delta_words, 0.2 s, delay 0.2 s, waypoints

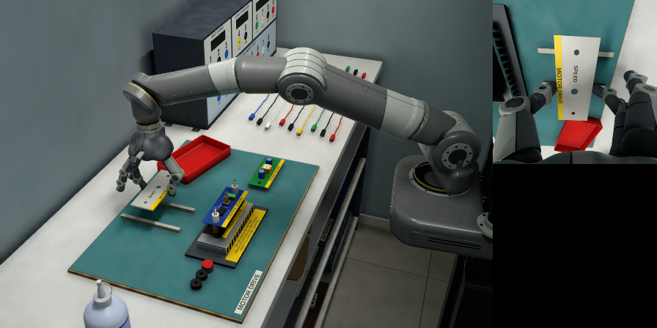R -250 887 1235, 1 100 0, -93 1 36, 61, tips 0 -44 176, 30 96 176, 0 41 178, -30 94 176. Base. Camera 992, -1 55 83, 100 1 0

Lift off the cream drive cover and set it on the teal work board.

R down 64 tipleft 1 close 14t500507499i500500500m500491499r500500500 B500500500
